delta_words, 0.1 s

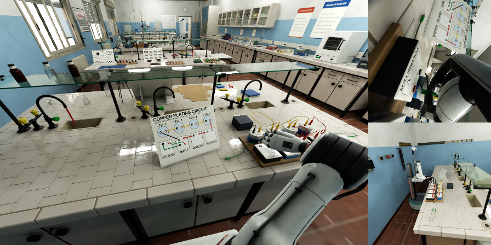R 537 595 640, 14 46 88, -98 -6 18, 0, tips 25 53 154, 26 80 157, 9 64 89, -15 61 79, -31 59 72. Base. Camera 1599, 0 59 81, 100 0 0

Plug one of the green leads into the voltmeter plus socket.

R right 1 down 1 near 2 open 1t501508497i501492496m500500500r500500500l501500500 B500500500
